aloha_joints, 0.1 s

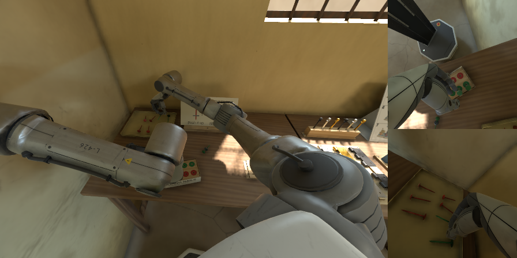R joints 54 38 -33 69 63 -73 -10, 795 -278 869, -10 -5 -99, 80 59 -12, 0, tips 19 46 122, 19 58 122, 7 48 69, -11 46 62. L joints 101 17 -92 130 69 -75 -63, 428 -141 943, 75 -29 -60, 56 -20 80, 20, tips 16 -32 134, 25 -69 135, 7 -69 135, -10 -43 71. Torso joints 688. Base. Head -34 43. Camera 126 -48 1392, 60 -41 -69, -57 -82 0
[1.768, 0.289, -1.605, 2.263, 1.211, -1.302, -1.100, 0.19, 0.016, -0.032, 0.134, 0.025, -0.069, 0.135, 0.007, -0.069, 0.135, -0.010, -0.043, 0.071, 0.949, 0.657, -0.568, 1.203, 1.097, -1.273, -0.174, 0.00, 0.019, 0.046, 0.122, 0.019, 0.058, 0.122, 0.007, 0.048, 0.069, -0.011, 0.046, 0.062, 0.688, 0.000, 0.000, 0.000, -0.601, 0.750]

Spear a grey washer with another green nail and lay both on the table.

[1.754, 0.238, -1.588, 2.218, 1.175, -1.337, -0.916, 0.35, 0.015, -0.023, 0.134, 0.025, -0.078, 0.135, 0.007, -0.078, 0.135, -0.010, -0.043, 0.071, 0.825, 0.738, -0.524, 1.461, 1.102, -1.325, -0.081, 0.00, 0.019, 0.050, 0.121, 0.019, 0.056, 0.121, 0.007, 0.048, 0.069, -0.011, 0.046, 0.062, 0.688, 0.000, 0.000, 0.000, -0.601, 0.750]
